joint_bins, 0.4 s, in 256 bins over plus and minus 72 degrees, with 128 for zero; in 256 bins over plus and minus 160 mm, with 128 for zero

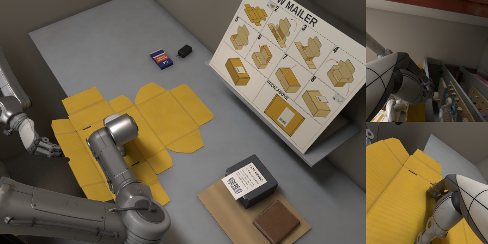R joints 46 40 -85 111 46 -37 8, 454 2 808, -4 4 -100, 17 99 3, 104, tips 9 -11 133, 25 113 135, 6 113 135, -11 114 131. L joints 30 56 -104 109 -110 -28 94, 271 77 803, 63 -44 -64, 33 90 -30, 0, tips 18 -44 133, 25 -55 136, 6 -54 135, -11 -53 130. Torso joints 823. Base. Camera 312 -652 1772, 32 49 -81, 82 -57 -2

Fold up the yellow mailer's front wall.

128 128 128 128 128 128 128 255 128 128 128 128 128 128 128 128 128 128 128 128 141 131 131 135 140 140 138 0 128 128 128 128 128 128 128 128 128 128 128 128 128 128 128 128
